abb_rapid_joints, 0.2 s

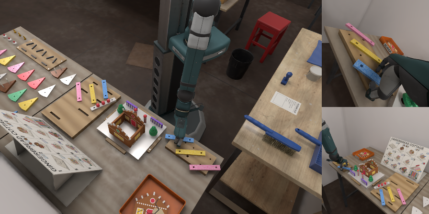R joints 44 43 124 -24 0, 425 -327 16, 0 0 -100, 72 -69 0, 20, tips 16 22 107, 17 71 107, 6 43 74. Torso joints 632. Base. Camera 788 -723 941, -49 36 -79, 52 85 7
MoveAbsJ [43.6,42.6,123.9,-23.6,0.0], vmax, fine, tool0;
g_MoveTo 20.4;
Set_thumb [16.4,21.8,106.7];
Set_index [17.0,71.0,107.5];
Set_middle [5.8,43.3,74.3];
Set_torso [632.0];
Set_base [0.0,0.0,0.0];

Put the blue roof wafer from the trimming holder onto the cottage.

MoveAbsJ [43.6,42.6,124.0,-23.6,-0.1], vmax, fine, tool0;
g_MoveTo 13.6;
Set_thumb [17.4,26.8,105.7];
Set_index [17.0,65.9,107.4];
Set_middle [5.8,43.3,74.4];
Set_base [0.1,0.0,0.0];
